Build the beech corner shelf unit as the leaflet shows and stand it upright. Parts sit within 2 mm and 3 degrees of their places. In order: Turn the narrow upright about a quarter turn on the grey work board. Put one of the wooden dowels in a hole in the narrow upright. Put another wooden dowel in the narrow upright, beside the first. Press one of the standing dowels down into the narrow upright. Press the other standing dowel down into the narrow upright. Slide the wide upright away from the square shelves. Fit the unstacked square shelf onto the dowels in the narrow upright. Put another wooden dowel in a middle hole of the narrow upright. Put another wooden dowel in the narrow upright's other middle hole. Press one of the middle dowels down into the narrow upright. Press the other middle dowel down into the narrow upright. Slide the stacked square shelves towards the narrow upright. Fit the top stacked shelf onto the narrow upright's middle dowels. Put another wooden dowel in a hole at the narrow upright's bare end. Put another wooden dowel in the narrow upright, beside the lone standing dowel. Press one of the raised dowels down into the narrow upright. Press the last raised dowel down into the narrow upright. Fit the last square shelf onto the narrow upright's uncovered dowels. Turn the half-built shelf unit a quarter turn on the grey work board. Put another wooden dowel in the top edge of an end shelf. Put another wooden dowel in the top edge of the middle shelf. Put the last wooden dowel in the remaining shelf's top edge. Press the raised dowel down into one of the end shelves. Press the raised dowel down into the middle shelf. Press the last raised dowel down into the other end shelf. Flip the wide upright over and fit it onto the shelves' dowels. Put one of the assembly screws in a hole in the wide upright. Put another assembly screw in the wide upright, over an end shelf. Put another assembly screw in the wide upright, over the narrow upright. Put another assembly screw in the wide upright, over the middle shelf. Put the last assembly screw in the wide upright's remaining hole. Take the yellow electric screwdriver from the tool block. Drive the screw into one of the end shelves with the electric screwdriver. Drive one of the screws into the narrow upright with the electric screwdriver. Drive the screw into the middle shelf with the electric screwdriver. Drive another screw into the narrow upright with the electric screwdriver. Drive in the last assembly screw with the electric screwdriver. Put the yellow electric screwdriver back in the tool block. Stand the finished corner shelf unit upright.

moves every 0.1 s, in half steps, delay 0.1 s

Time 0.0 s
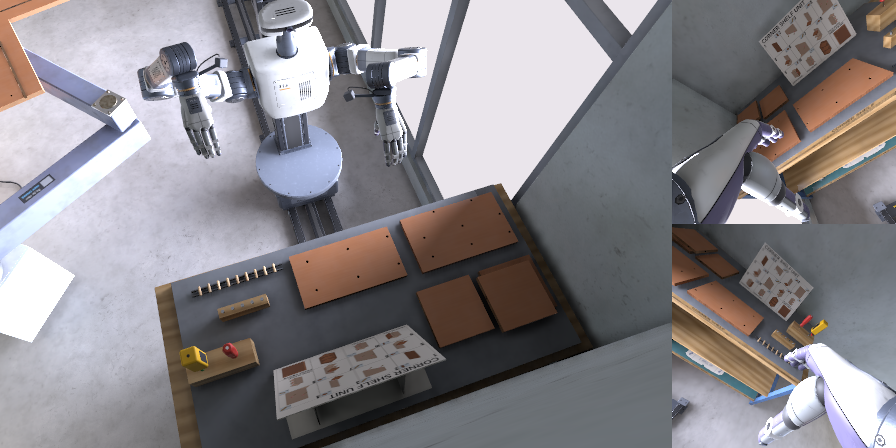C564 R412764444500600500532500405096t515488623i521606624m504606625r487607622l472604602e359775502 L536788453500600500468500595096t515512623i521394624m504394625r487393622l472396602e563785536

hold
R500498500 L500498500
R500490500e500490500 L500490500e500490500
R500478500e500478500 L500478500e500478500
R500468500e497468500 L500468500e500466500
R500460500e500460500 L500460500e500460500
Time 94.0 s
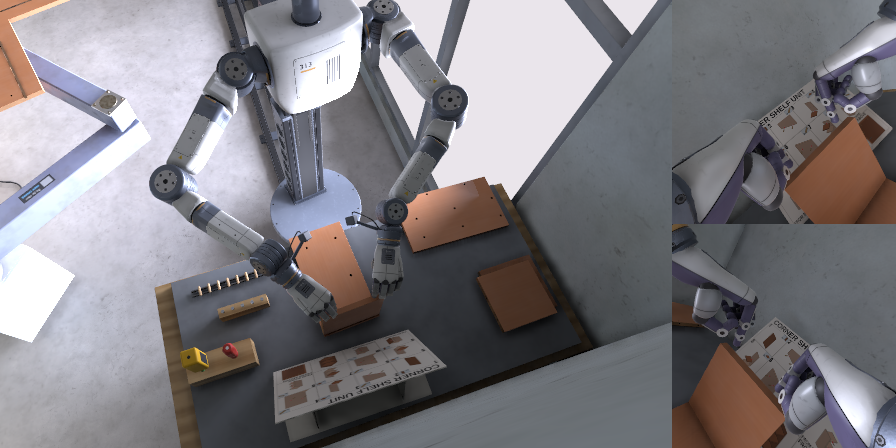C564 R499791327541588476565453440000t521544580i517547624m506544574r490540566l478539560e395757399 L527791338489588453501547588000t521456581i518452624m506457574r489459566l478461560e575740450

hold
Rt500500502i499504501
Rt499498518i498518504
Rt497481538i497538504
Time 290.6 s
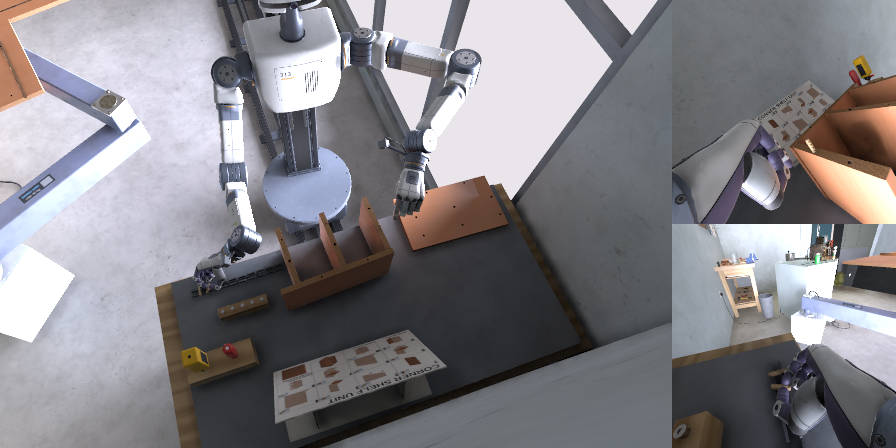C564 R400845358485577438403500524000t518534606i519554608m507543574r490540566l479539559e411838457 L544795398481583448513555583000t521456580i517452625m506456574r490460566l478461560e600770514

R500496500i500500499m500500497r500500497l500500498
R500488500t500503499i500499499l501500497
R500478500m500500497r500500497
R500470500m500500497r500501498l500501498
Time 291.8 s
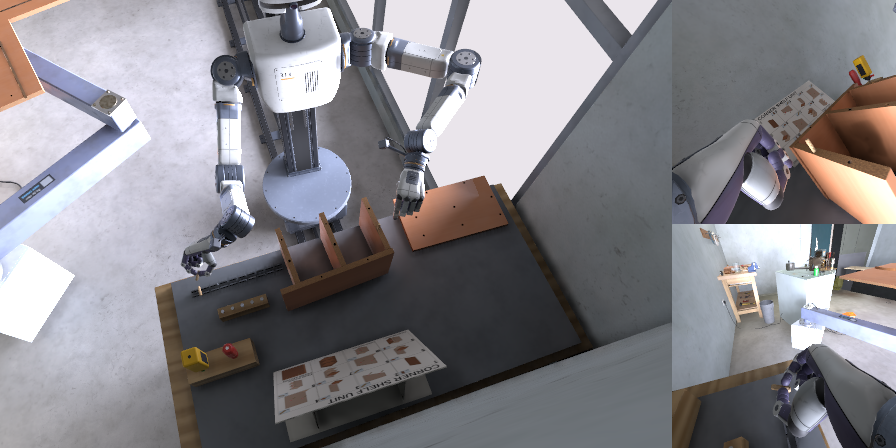C564 R400807358485577438403500524000t518535606i519553608m507544568r490541561l479540555e413820443 L544795398481583448513555583000t521456580i517452625m506456574r490460566l478461560e600770514

R537398506502474523500
R566444511504450541500
R589484514505432554500e490556530
R593500516505426559500e487566538
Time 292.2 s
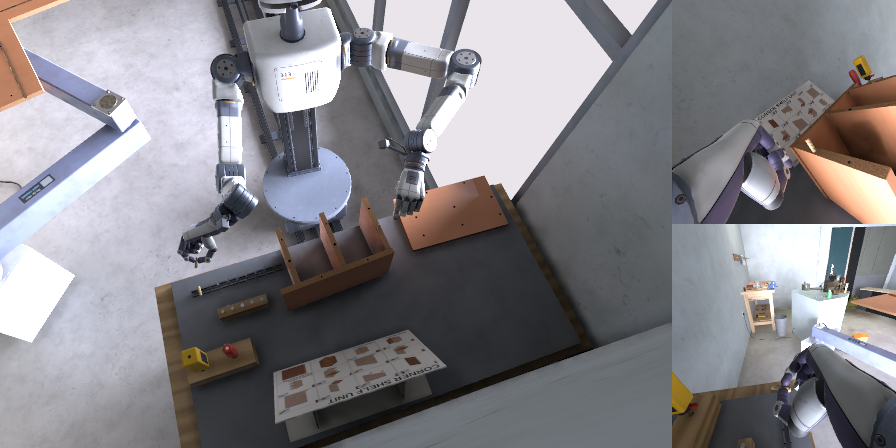C564 R410790360485575435402480499000t518535606i519553608m507544568r490541561l479540555e414821443 L544795398481583448513555583000t521456580i517452625m506456574r490460566l478461560e600771514

R596502516505426559500
R594502517505426559500
R594500517506426558500
R594502517506426558500e445510515
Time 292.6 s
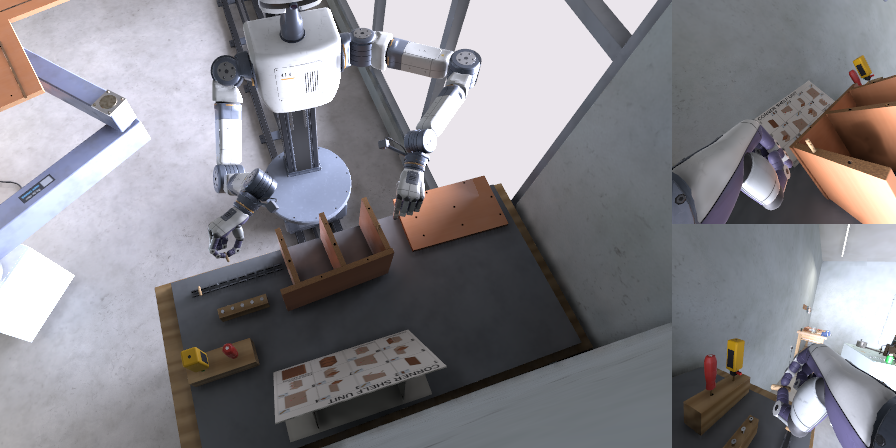C564 R429789363489571431433444452000t518535606i519553608m507544568r490541561l479540555e407829449 L544795398481583448513555583000t521456580i517452625m506456574r490460566l478461560e600770514

R596500516505426559500e442496506
R593500516503426558500e443486499
R599500516502428559500e452474491
R603500517500430564500
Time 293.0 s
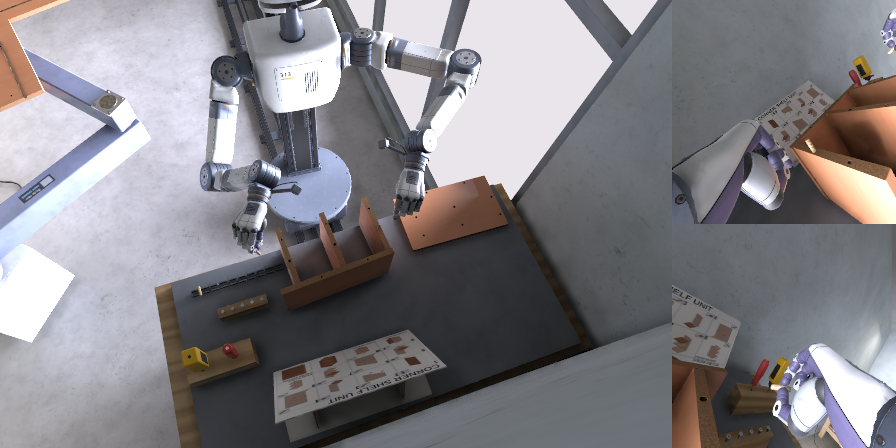C564 R449789367496570429494429430000t518535606i519553608m507544568r490541561l479540555e397827449 L544795398481583448513555583000t521456580i517452625m506456574r490460566l478461560e600771514

R606500517498432566500
R606500517496432565500
R607500516495432566500
R607500516495432566500
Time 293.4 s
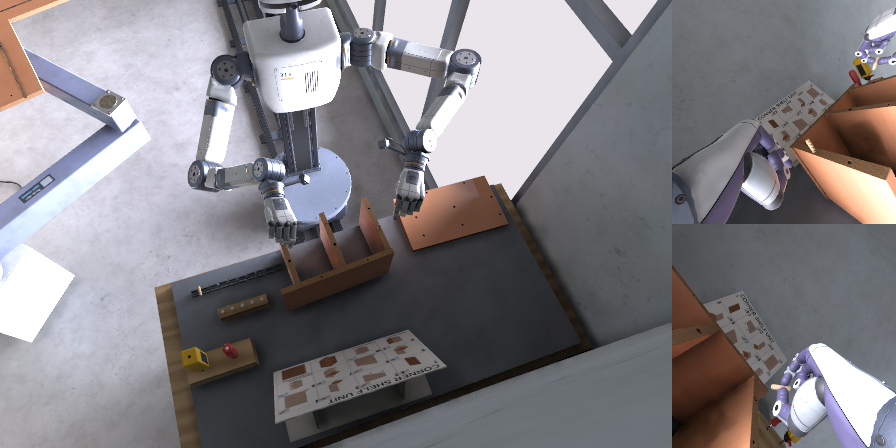C564 R472789371498566425558440445000t518535606i519553608m507544568r490541561l479540555e394816443 L544795398481583448513555583000t521456580i517452625m506456574r490460566l478461560e600770514

R606500517495432566500
R606500517496434565500
R589512514498444555500
R561534508499462537500
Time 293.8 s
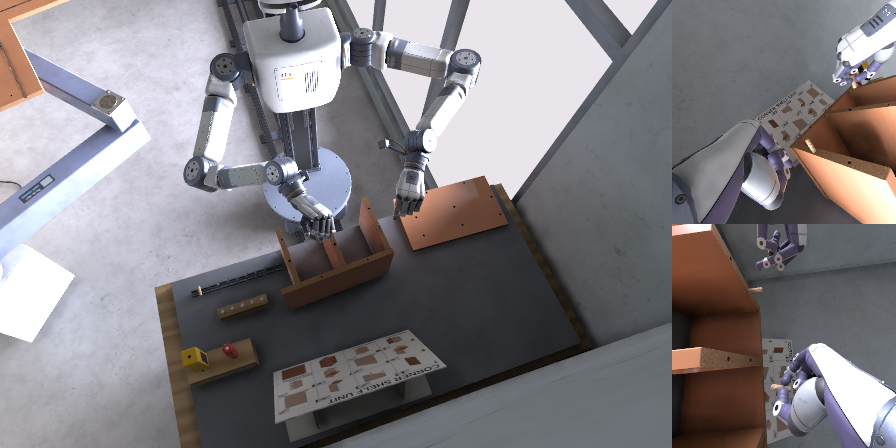C564 R494789375503563422596477485000t518535606i519553608m507544568r490541561l479540555e400800436 L544795398481583448513555583000t521456580i517452625m506456574r490460566l478461560e600770514

R530540502501480518500
R508522500501492507500
hold
hold
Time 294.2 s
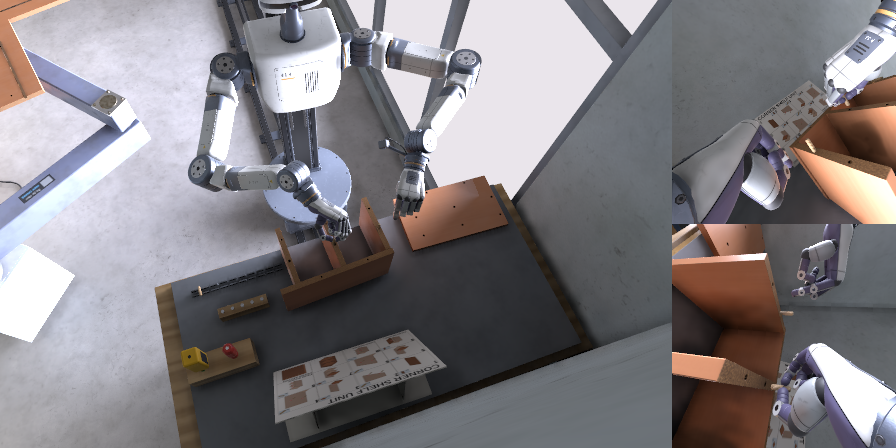C564 R500795376505563423599490498000t518535606i519553608m507544568r490541561l479540555e402799435 L544795398481583448513555583000t521456580i517452625m506456574r490460566l478461560e600770514

hold
R501506501497500497500
R503512503493500496500
R501514501
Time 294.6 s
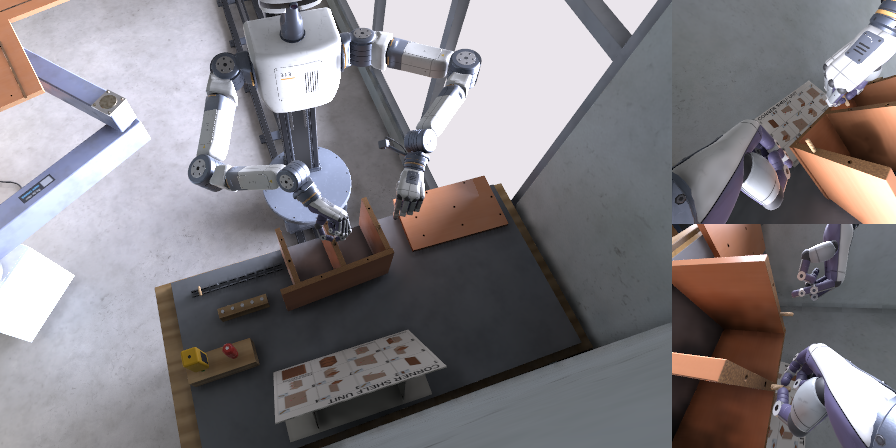C564 R500796376506562422599488498000t518535606i519553608m507544568r490541561l479540555e402801436 L544795398481583448513555583000t521456580i517452625m506456574r490460566l478461560e600770514

R500512500
R501508499
R501508499
hold
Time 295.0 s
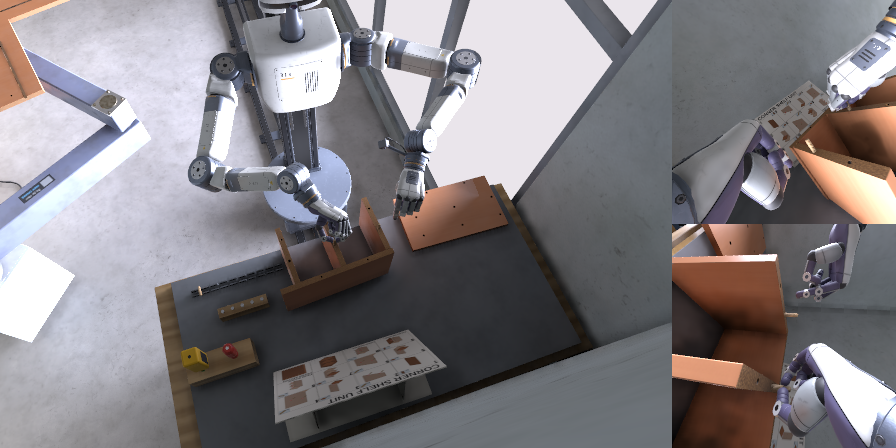C564 R500798376506561421599487498000t518535606i519553608m507544568r490541561l479540555e402802436 L544795398481583448513555583000t521456580i517452625m506456574r490460566l478461560e600770514

Rr500500499
R500502500
hold
hold
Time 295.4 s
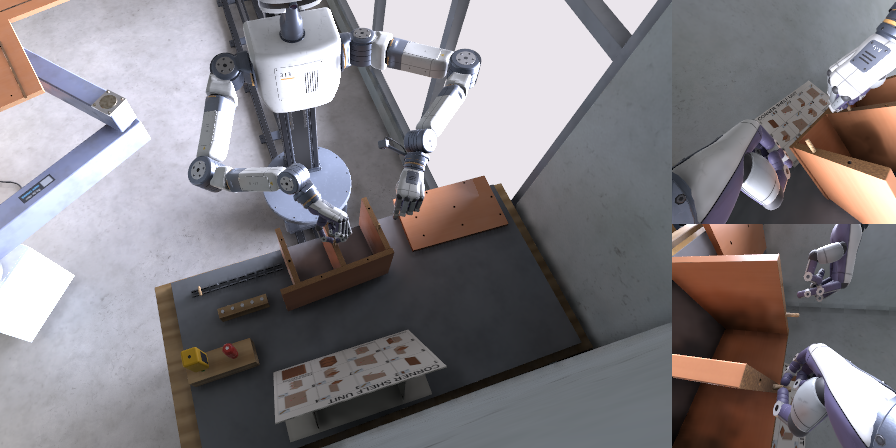C564 R500798376506561421599487498000t517535606i519553608m507544568r490541561l479540555e401802436 L544795398481583448513555583000t521456580i517452625m506456574r490460566l478461560e600770514

hold
hold
hold
hold
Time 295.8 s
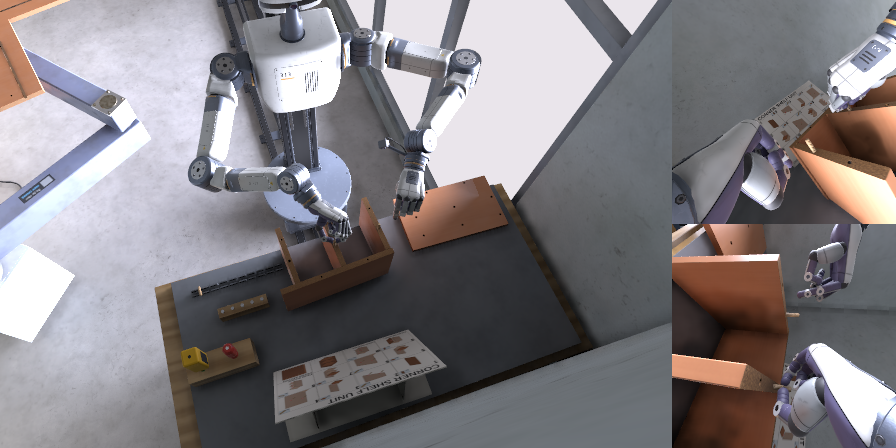C564 R500799376506561421599487498000t517535606i519553608m507544568r490541561l479540555e401802436 L544795398481583448513555583000t521456580i517452625m506456574r490460566l478461560e600770514

hold
hold
hold
hold
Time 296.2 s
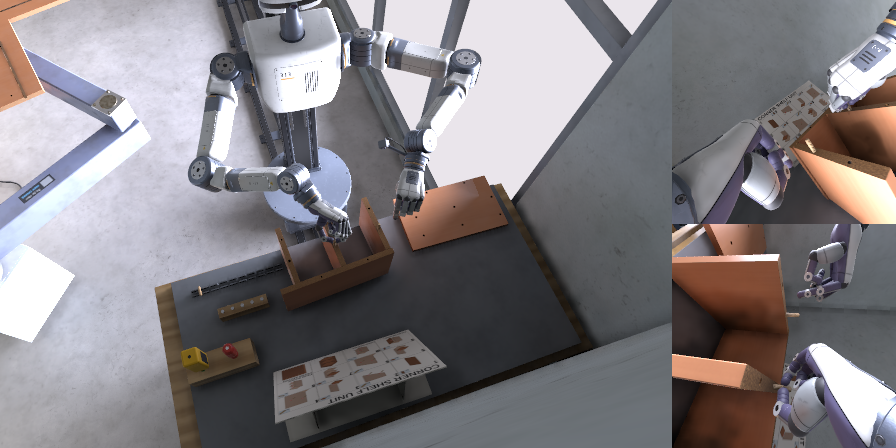C564 R500799376506561421599487498000t517535606i519553608m507544568r490541561l479540555e401802436 L544795398481583448513555583000t521456580i517452625m506456574r490460566l478461560e600770514

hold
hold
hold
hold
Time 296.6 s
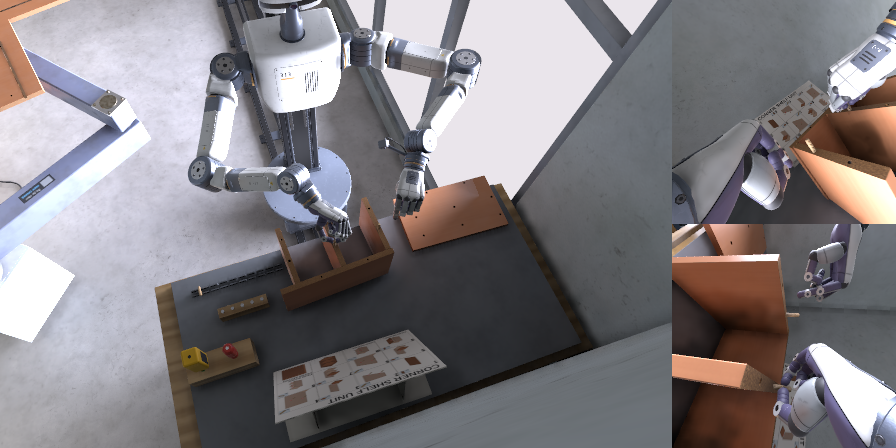C564 R500799376506561421599487498000t517535606i519553608m507544568r490541561l479540555e401802436 L544795398481583448513555583000t521456580i517452625m506456574r490460566l478461560e600770514

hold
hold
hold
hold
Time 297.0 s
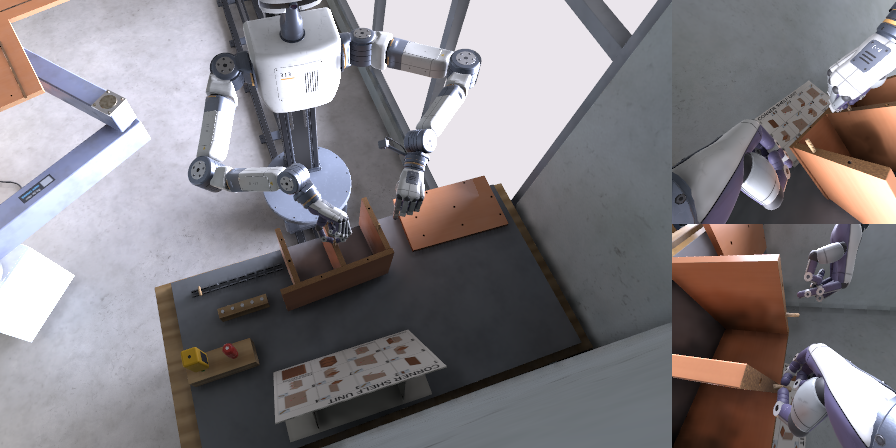C564 R500799376506561421599487498000t517535606i519553608m507544568r490541561l479540555e401802436 L544795398481583448513555583000t521456580i517452625m506456574r490460566l478461560e600770514

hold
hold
Rt500501500i500499500
Rt500499500i500501500
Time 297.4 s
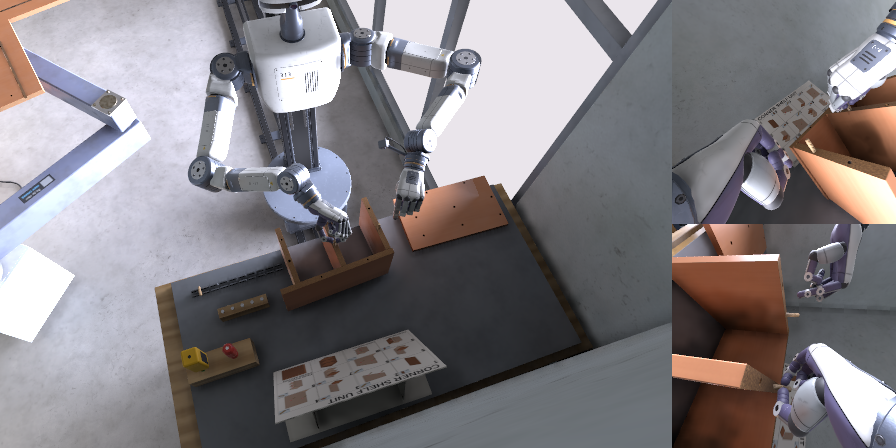C564 R500799376506561421599487498000t517535606i519553608m507544568r490541561l479540555e401802436 L544795398481583448513555583000t521456580i517452625m506456574r490460566l478461560e600770514

Rt500497500i500503500
Rt500494502i499505500
Rt500494501i499509500m500500502r500500502l500500501
Rt500499500m500499503l500499503
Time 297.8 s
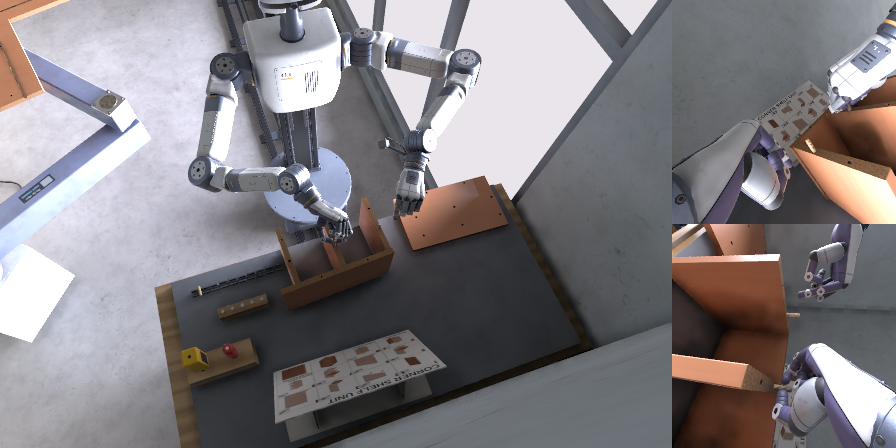C564 R500799376506561421599488498006t517530607i518558608m507544569r490541561l478540555e401802436 L544795398481583448513555583000t521456580i517452625m506456574r490460566l478461560e600770514

Rm500499504
Rm499500504r500500502l501499503
R500492506r500500502
R500482511r500500502
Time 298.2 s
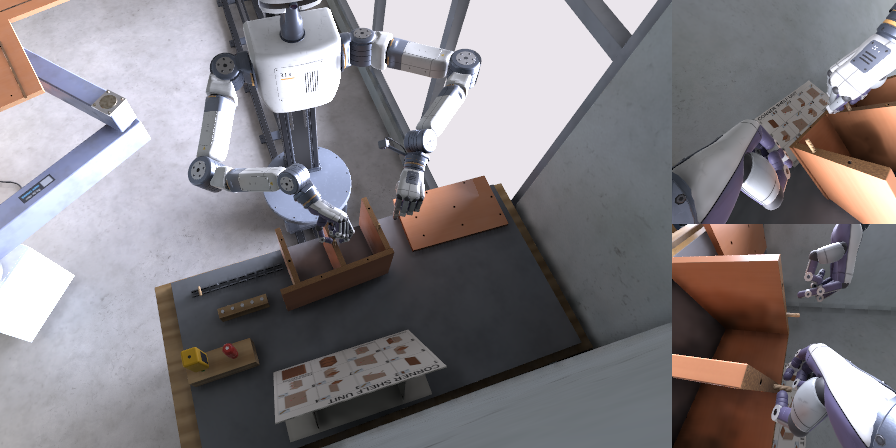C564 R500798377506561421599488498007t517531606i518563608m506543573r490541564l479539559e401802436 L544795398481583448513555583000t521456580i517452625m506456574r490460566l478461560e600770514

R498458524r500500502l500500501
R498436535
R492446549
R483476563 L499500501
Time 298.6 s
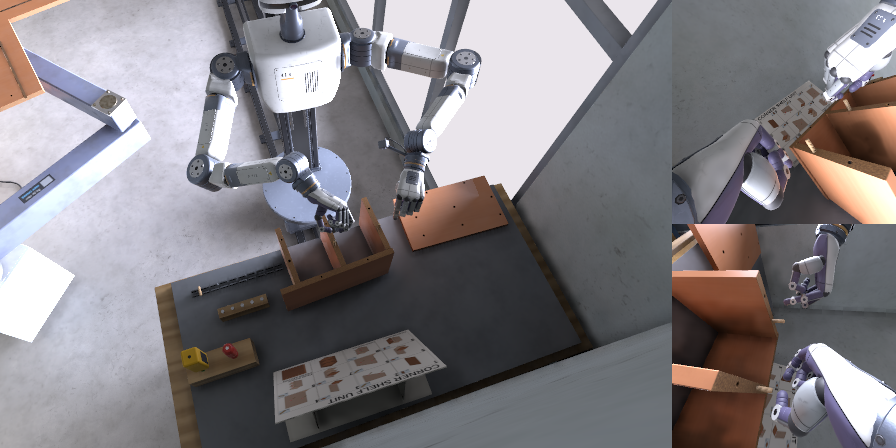C564 R500788384506560421599487498007t517531606i518563608m506543574r490541566l478539560e401798435 L544795398481583448513555583000t521456580i517452625m506456574r490460566l478461560e600770514

R469498583501502499500 L479500493
R457504603501504496500 L455500482
R432512580503522477500 L438500476
R406522535505544456500 L437500475
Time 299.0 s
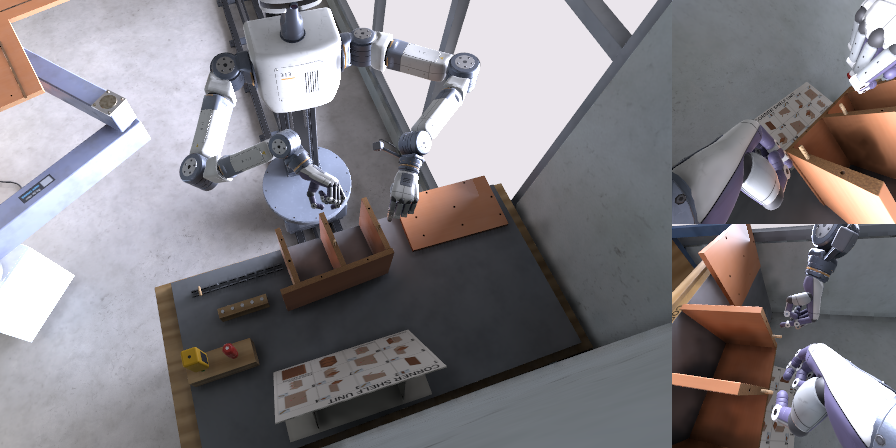C564 R490788401506561421598481492007t517531606i518563608m506543574r490541566l478539560e392802438 L537795395481583448513555583000t521456580i517452625m506456574r490460566l478461560e597771508

R391530494508558442500 L437500475e471498450
R387532473508564434500 L437500475i500501500
R387532461507566432500e452578563 L438500474i499496502
R389532460508566434500e467572560 L440502475
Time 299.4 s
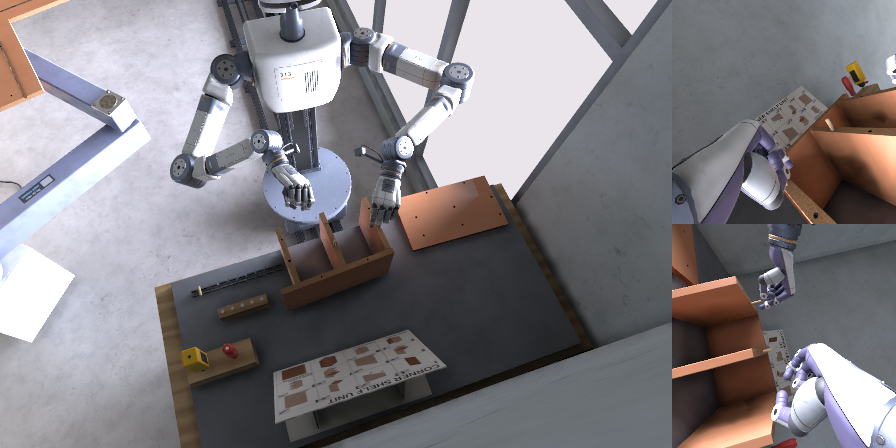C564 R467795398500565424568444453007t517531606i518563608m506543574r490541566l478539560e379819450 L524795390481583448513555583000t521456580i517453624m506456574r490460566l478461560e591772498

R389532460508566434500e481568558 L441500476
R389532463507566432500e493564554 L440500478
R385532461508566434500e502556548 L458500485
R380534457510566432500e509550541
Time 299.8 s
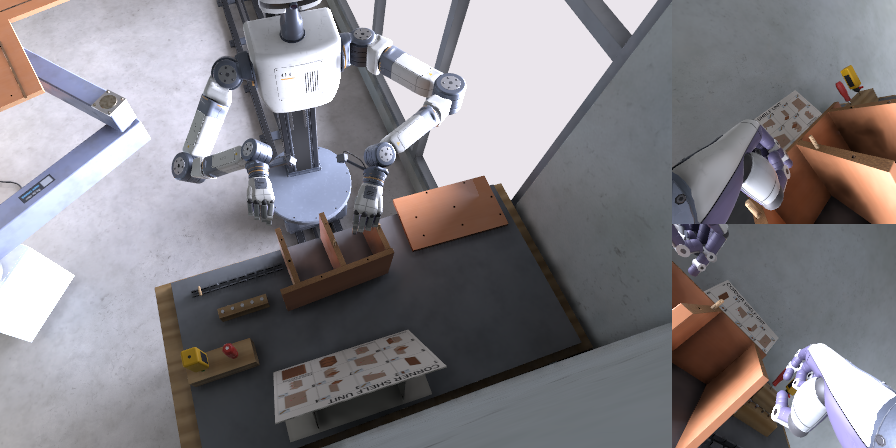C564 R444801390499570429508429430007t517531606i518563608m506543574r490541566l478539560e376832461 L512795385481583448513555583000t521456580i517452625m506456574r490460566l478461560e584772489

R378534457512562432500e512542536
R376536458514560434500e515536530
R376536458514558434500e519528520 L500500500
R375536457514558434500e525522512
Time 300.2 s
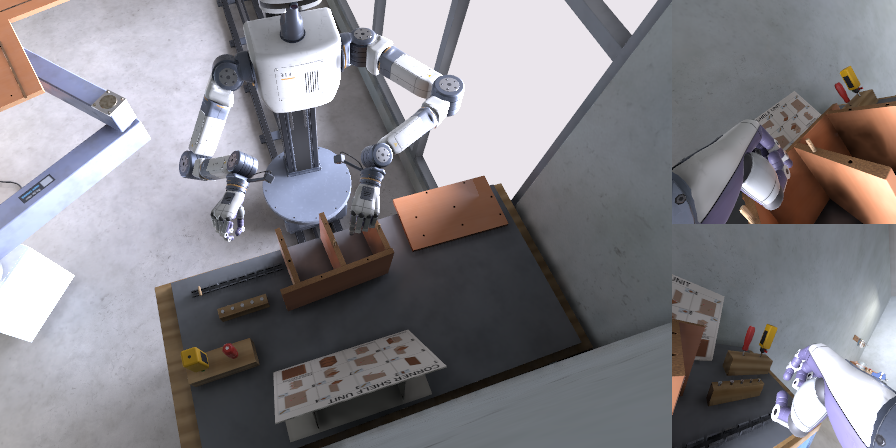C564 R419808382506576436448447433007t517531606i518563608m506543574r490541566l478539560e379839468 L512794385481583448513555583000t521456580i517452625m506456574r490460566l478461560e584772489

R373536458514558434500e531516500
R376538458514556434500e533510491
R395554452512550441500e534506486
R420572441511540453500
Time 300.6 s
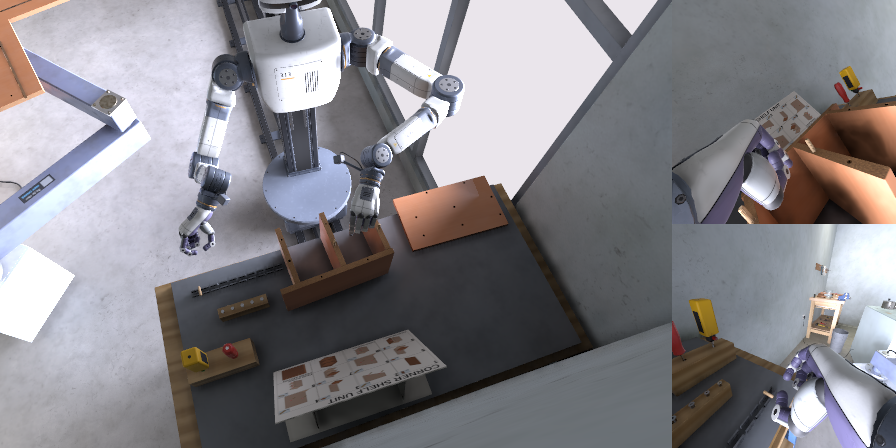C564 R396816373518577439411487457007t517531606i518563608m506543574r490541566l478539560e385841467 L512795385481583448513555583000t521456580i517452625m506456574r490460566l478461560e584772489

R460592433508526470500
R495604429
R515594438
R518576452
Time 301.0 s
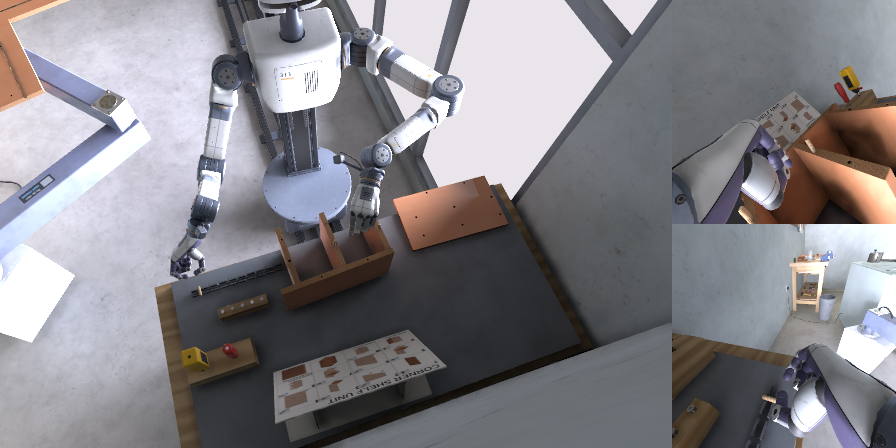C564 R392835359521577439405500467007t517531606i518563608m506543574r490541566l478539560e391843466 L512795385481583448513555583000t521456580i517452625m506456574r490460566l478461560e584772489

R513546471
hold
hold
R500502500
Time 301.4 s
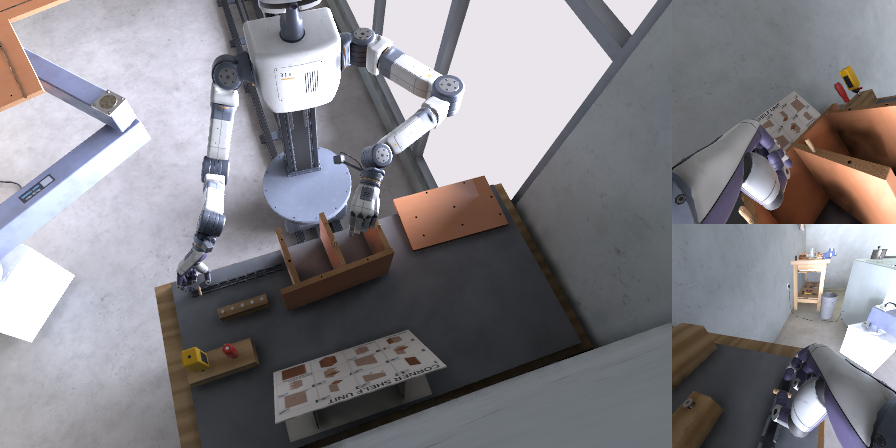C564 R393840355521577439405500467007t517531606i518563608m506543574r490541566l478539560e393843466 L512795385481583448513555583000t521456580i517452625m506456574r490460566l478461560e584772489

hold
R501512499e494502503
R501522499e496504507
R500526500e498506510
R500520500e501506507
